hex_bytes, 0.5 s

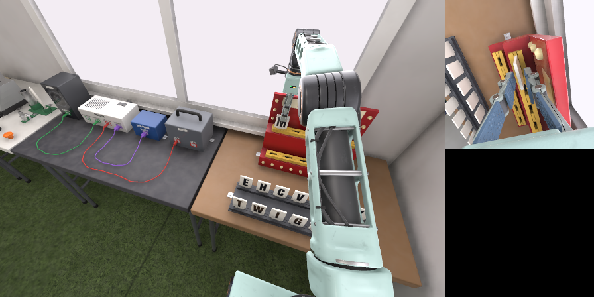R 253 504 651, 1 100 0, 32 0 95, 20. Base. Camera 750, 0 74 68, 100 0 0

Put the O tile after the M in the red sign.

69B5C0684800800800DAE800800800
